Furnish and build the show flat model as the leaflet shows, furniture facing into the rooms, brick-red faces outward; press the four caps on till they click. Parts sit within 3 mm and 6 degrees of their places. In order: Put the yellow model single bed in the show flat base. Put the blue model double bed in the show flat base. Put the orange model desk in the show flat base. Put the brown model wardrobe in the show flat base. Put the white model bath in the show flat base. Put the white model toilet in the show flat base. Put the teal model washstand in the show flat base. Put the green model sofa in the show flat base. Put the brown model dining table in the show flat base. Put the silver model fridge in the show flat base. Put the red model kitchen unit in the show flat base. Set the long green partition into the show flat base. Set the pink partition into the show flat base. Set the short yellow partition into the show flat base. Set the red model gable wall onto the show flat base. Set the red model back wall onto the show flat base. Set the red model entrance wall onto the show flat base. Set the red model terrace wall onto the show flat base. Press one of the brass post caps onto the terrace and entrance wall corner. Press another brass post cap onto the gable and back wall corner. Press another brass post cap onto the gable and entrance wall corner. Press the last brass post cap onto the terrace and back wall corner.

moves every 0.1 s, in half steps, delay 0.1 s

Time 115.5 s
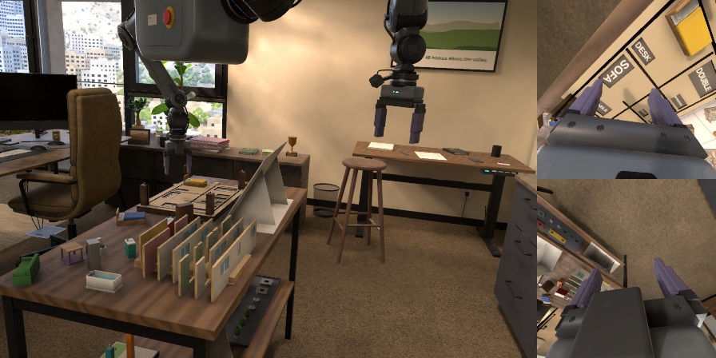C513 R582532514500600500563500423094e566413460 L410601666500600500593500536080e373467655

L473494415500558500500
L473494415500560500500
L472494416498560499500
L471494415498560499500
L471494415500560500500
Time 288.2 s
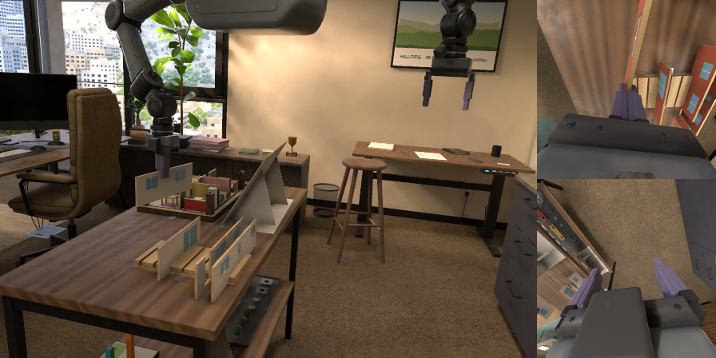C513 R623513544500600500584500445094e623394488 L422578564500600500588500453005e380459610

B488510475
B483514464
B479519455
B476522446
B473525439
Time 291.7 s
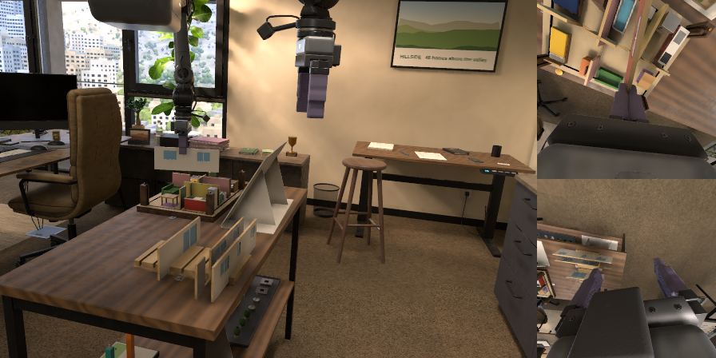C513 R520513445500600500512500401094e477394408 L420577655500600500501500400005e409436677

L535500602502514501500
L535500602501514498500
L535498605501514498500
L536500603500514500500
L535500602500514500500
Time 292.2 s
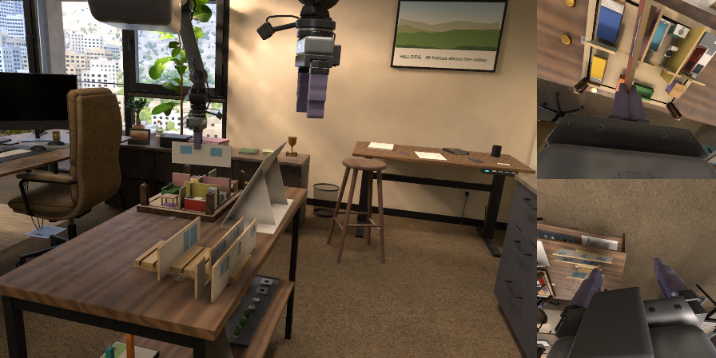C513 R520513445500600500512500401094e477394408 L430577684500600500488500401005e410434677

L533500601500514500500
L532500596502512501500
L526512575503510499500
L518526554501506498500
L509534527500504500500
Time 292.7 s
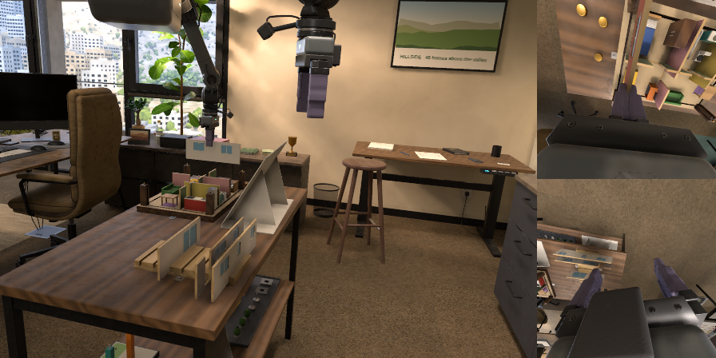C513 R520513445500600500512500401094e477394408 L438579708500600500477500403005e415442677

L504530509
L499520502
L499508502
hold
hold
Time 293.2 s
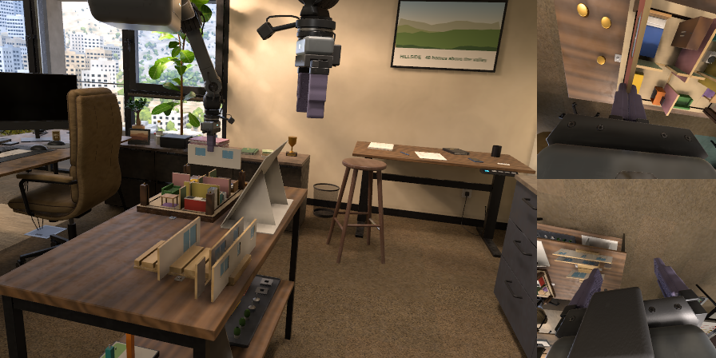C513 R520513445500600500512500401094e477394408 L439585710500600500475500403005e419449676

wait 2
L503506499
L504512498
L502514497
L500512500
L500512500
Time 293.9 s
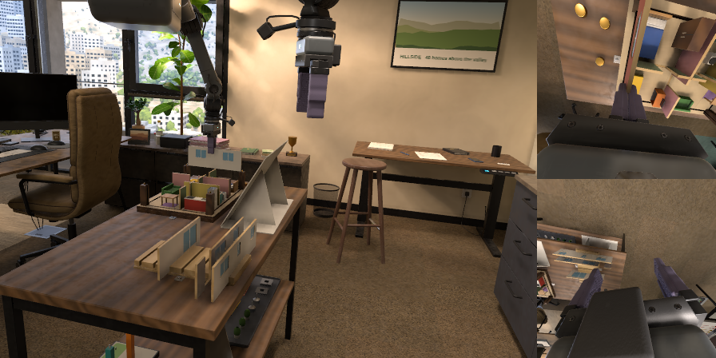C513 R520513445500600500512500401094e477394408 L439587710500600500476500403005e420451676

L500510500
L500508500
L500508500e510506499
L500506500
hold
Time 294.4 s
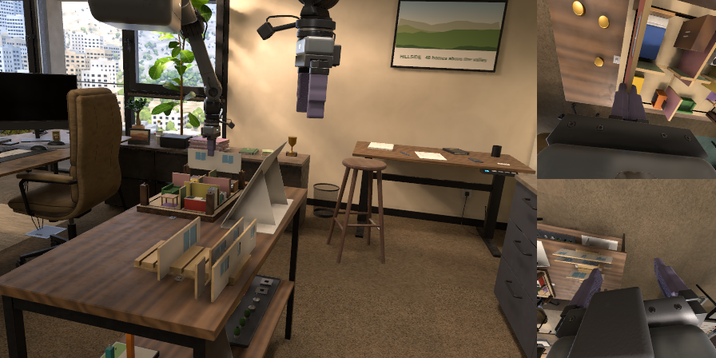C513 R520513445500600500512500401094e477394408 L439590710500600500475500403005e421454675

hold
L500510500
L500522500
L500532500
L500540500
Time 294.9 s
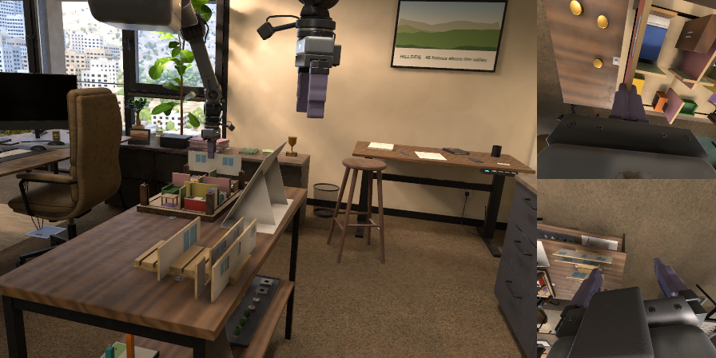C513 R520513445500600500512500401094e477394408 L439593710500600500475500403005e423456675

L500544500
L500544500
L500538500
L500532500
L500524500
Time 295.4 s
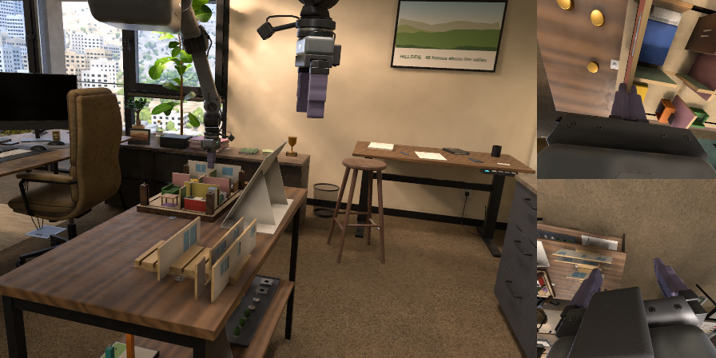C513 R520513445500600500512500401094e477394408 L439605710500600500475500403005e427469670

L501518498
L500516500
L500514500
L500510500
hold
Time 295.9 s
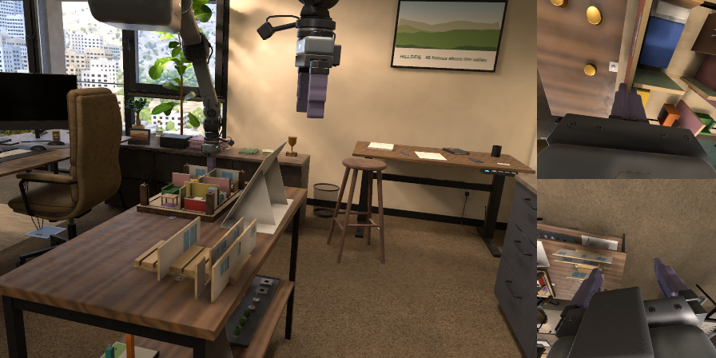C513 R520513445500600500512500401094e477394408 L439609710500600500475500403005e428476666

L500502500
hold
hold
hold
hold
L500502500500500500514
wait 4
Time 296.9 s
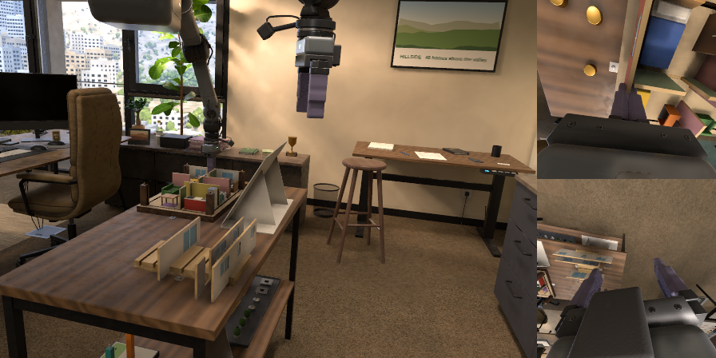C513 R520513445500600500512500401094e477394408 L439610710500600500475500403011e428477665

hold
L500490500
L500474500
L500452500
L499432497
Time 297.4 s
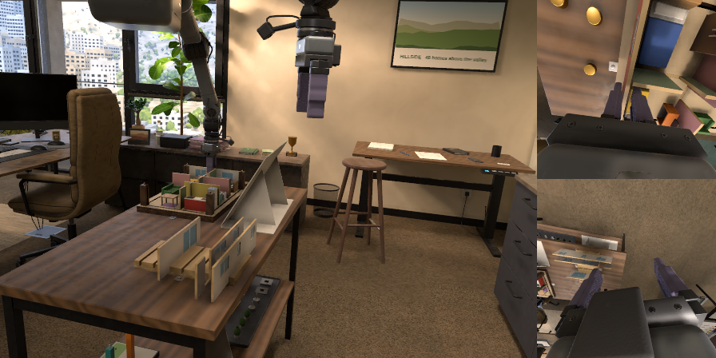C513 R520513445500600500512500401094e477394408 L439607710500600500475500403019e428474667

L500432481500496500500
L503450454500490500500
L503474424497486501500
L503490405497480501500
L504498396500478500500
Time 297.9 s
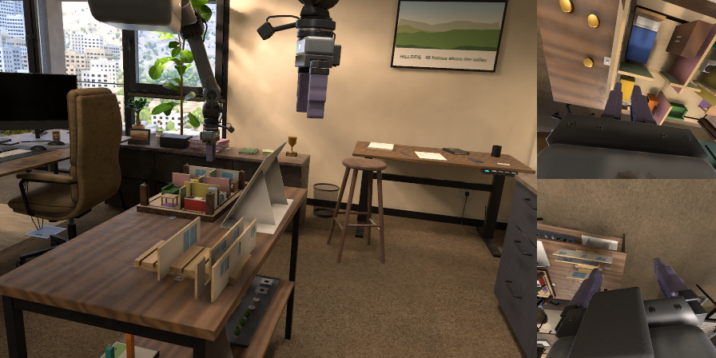C513 R520513445500600500512500401094e477394408 L440593700500600500482500402019e421454675

L505502392500478500500
L504502389500478500500
L503500391500476500500
L505500392498476499500
L505500392498478499500
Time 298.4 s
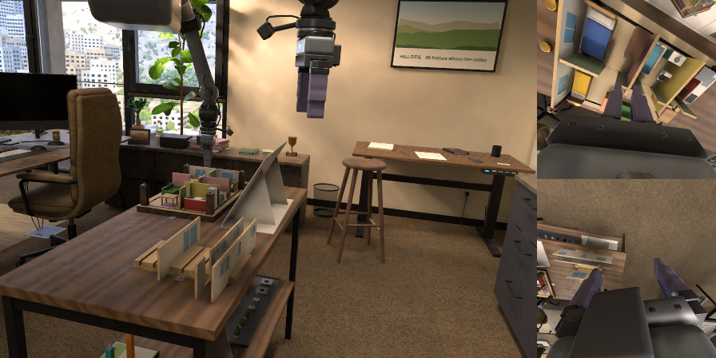C513 R520513445500600500512500401094e477394408 L441593671500600501504501400019e418451676

L504502389499478502500
L503502391499478502500e519526493
L503500391500478500500
L505500392500478500500
L503500391500478500500
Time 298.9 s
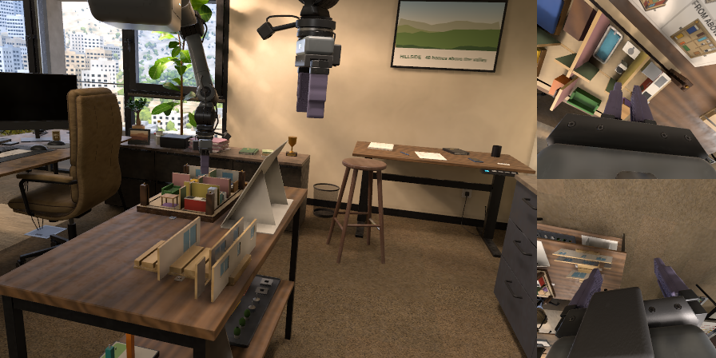C513 R520513445500600500512500401094e477394408 L442593641500600500525500403019e422457674

L505500392500478500500
L503500391500476500500
L504500389500476500500
L503500391500478500500e532564464
L505502392500478500500
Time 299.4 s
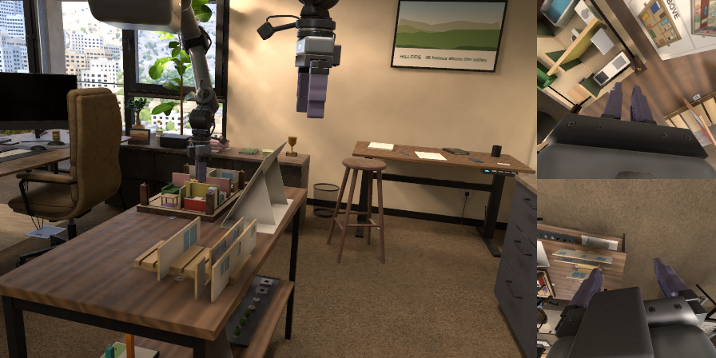C513 R520513445500600500512500401094e477394408 L443593610500600500546500411019e427472668

L509500392500478500500
L510500390500478500500
L524500395500476500500
L541500401500474500500
L558500411500476500500
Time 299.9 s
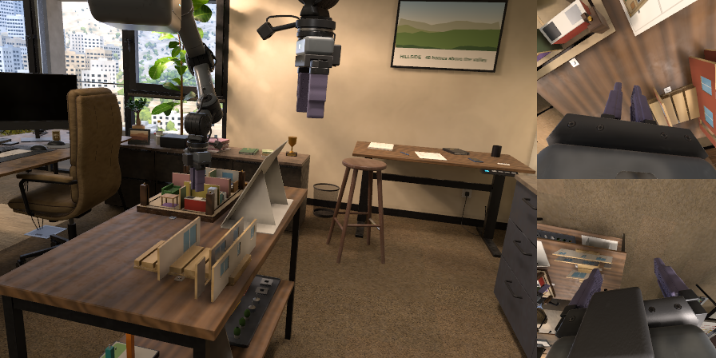C513 R520513445500600500512500401094e477394408 L446593581500600500564500423019e435491653

L572500423500476500500
L583500429500476500500
L586500431500478500500
L585500433500478500500
L587500434500476500500
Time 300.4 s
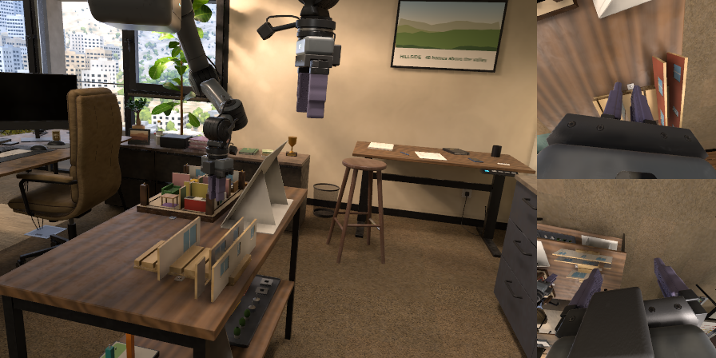C513 R520513445500600500512500401094e477394408 L466593559500600500580500439019e443506631

L587500434500478500500
L587500434500478500500
L579500439500480500500
L569504447500482500500
L551514461500486500500
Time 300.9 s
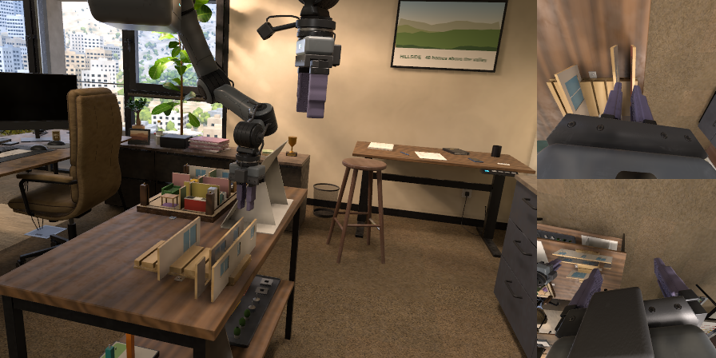C513 R520513445500600500512500401094e477394408 L490593541500600500591500458019e455509608

L527526479
L511526493501498498500
hold
L503502499
hold
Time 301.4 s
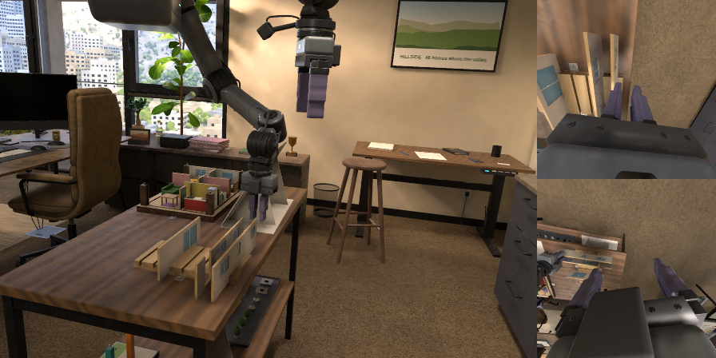C513 R520513445500600500512500401094e477394408 L497598535500600500593500464019e460508600

hold
B498496502
B492486508
B485473516
B479461523
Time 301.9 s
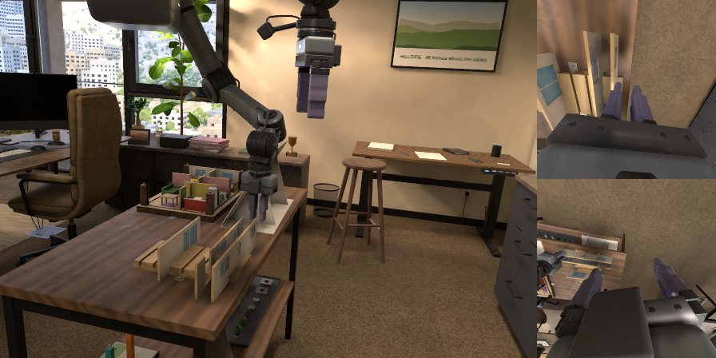C513 R520513444500600500513500401094e477394406 L497598534500600501594500465019e458508598

B475455526
B475455526
B479462522
B485473516
B492487508
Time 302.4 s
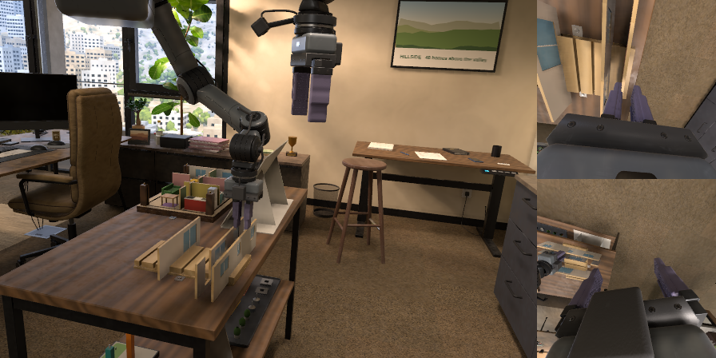C513 R518513429500600500521500402094e479394388 L486598516500600500596500473019e443508577

hold
hold
hold
hold
hold
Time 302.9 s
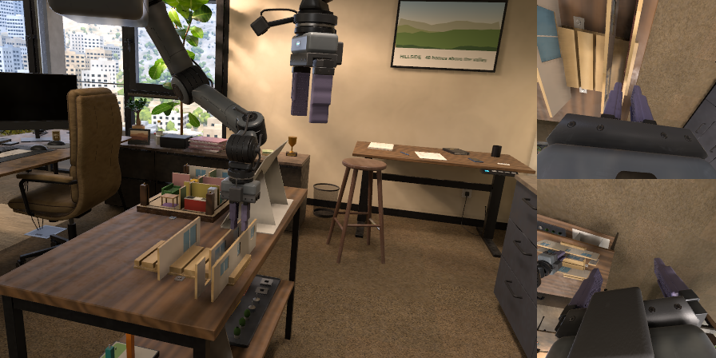C513 R518513427500600500523500403094e479394386 L485598515500600500597500475019e441508574

L499492502500500500509
L500488504
L500502504
L499520502
L500526500
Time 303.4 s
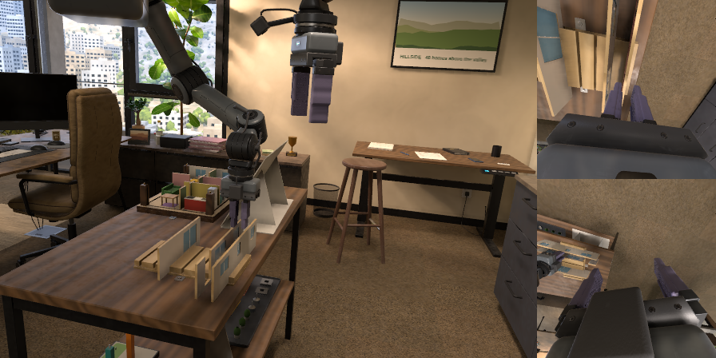C513 R518513427500600500523500403094e479394386 L485597515500600500597500475019e440508575

L500522500
L500512500
hold
hold
hold
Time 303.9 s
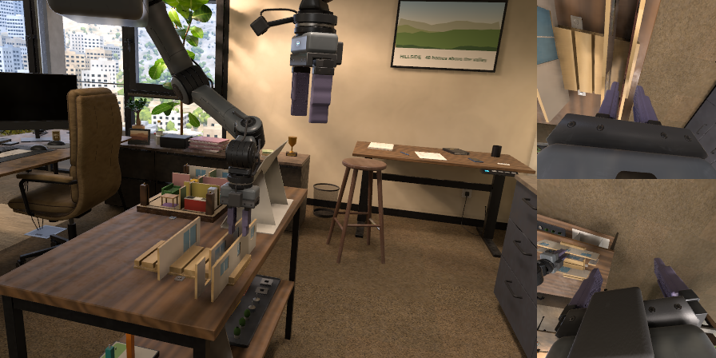C513 R518513427500600500523500403094e479394386 L485602515500600500597500475028e441508574

hold
L500510500
L499522502
L500532500
L500538500
L498534499
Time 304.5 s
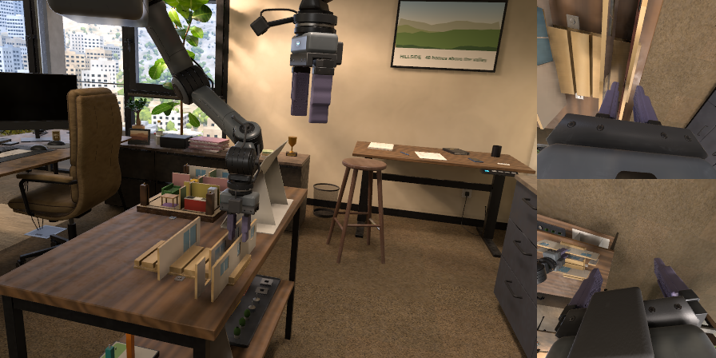C513 R518513427500600500523500403094e479394386 L485607515500600501597500475028e441507573

L498524499498498499500
L500514500
L500504500500500500500
hold
L500500500500500500472
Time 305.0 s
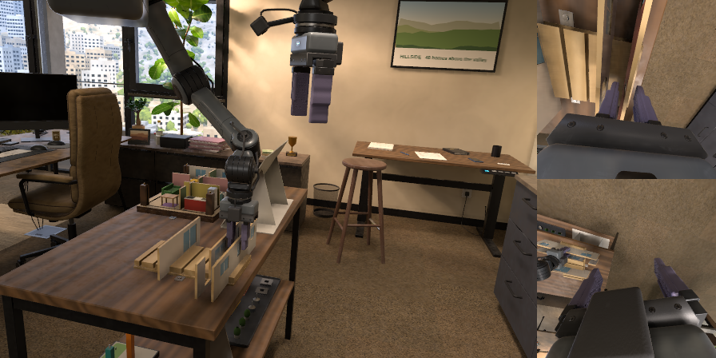C513 R518513427500600500523500403094e479394386 L485612515500600500597500475028e442508571

hold
hold
hold
hold
hold
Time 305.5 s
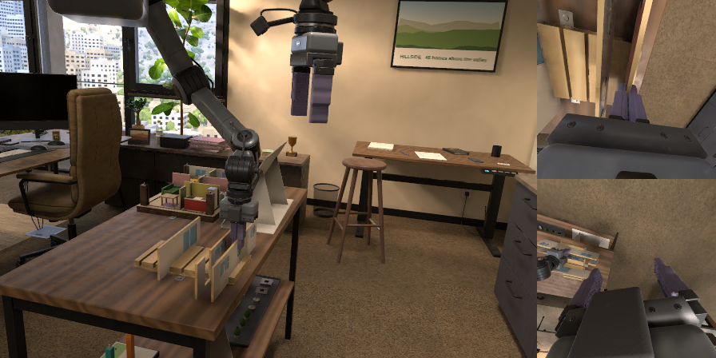C513 R518513427500600500523500403094e479394386 L485612515500600500597500475005e442508571

L500496500
L500484500
L500472500
L500464500
L500464500
L503478499
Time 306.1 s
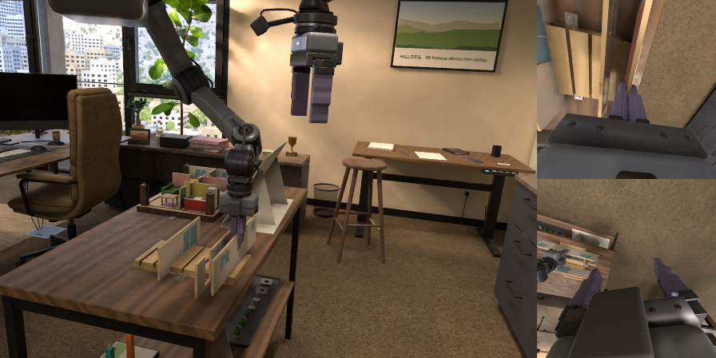C513 R518513427500600500523500403094e479394386 L485606515500600500597500475005e441508573

hold
hold
L500498500
hold
L500498500
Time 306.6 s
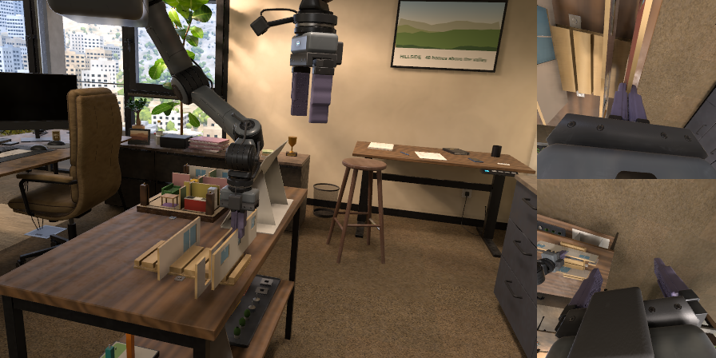C513 R518513427500600500523500403094e479394386 L485604515500600500597500475005e441508574

L500484500
L498464499
L494440501500498500500
L488426504500494500500
L470432514502486501500
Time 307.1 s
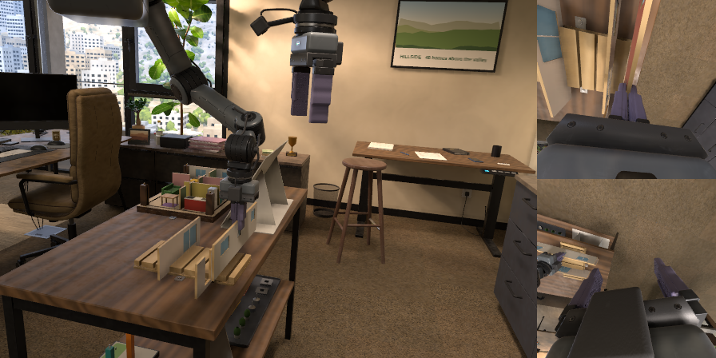C513 R518513427500600500523500403094e479394386 L484596515500600500597500476005e439508576

L455450523502476501500
L444472529499470502500e452516517
L441484529500468500500e491492549
L435488532502468501500e519474571
L429488538501464503500e511472573
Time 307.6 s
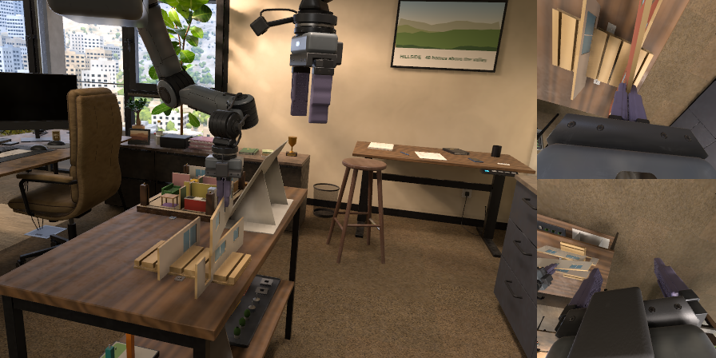C513 R518513427500600500523500403094e479394386 L472584521501600500600499498005e430511582

L419490539499460502500e494476570
L419490539499458502500e492476566
L419488539501458503500e482478559
L421486540501460503500e461486551
L419488539500460500500e442492546
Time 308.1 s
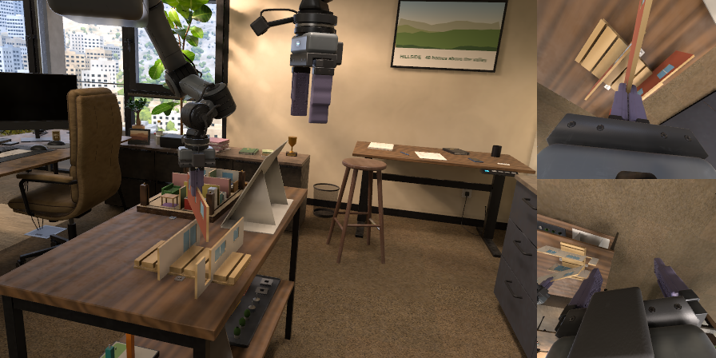C513 R518513427500600500523500403094e479394386 L451580531500600500594500535005e429504601

L419488539500460500500e435490547
L422486538500460500500
L424488537500460500500
L429488541499460502500
L441486545499460502500
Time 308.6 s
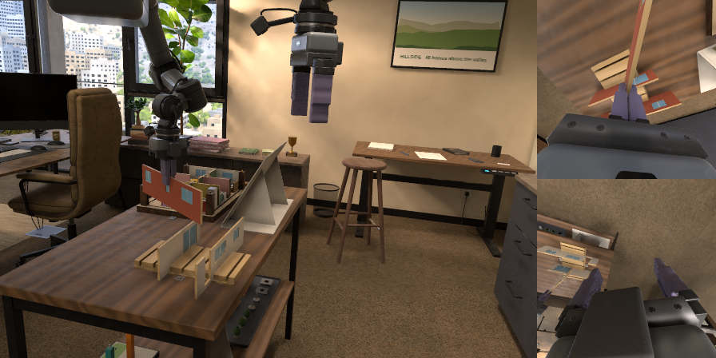C513 R518513427500600500523500403094e479394386 L430577542500600500573500568005e411500615

L461486554500460500500
L483486560500460500500
L504486569500460500500
L521486575500460500500
L531486579500458500500
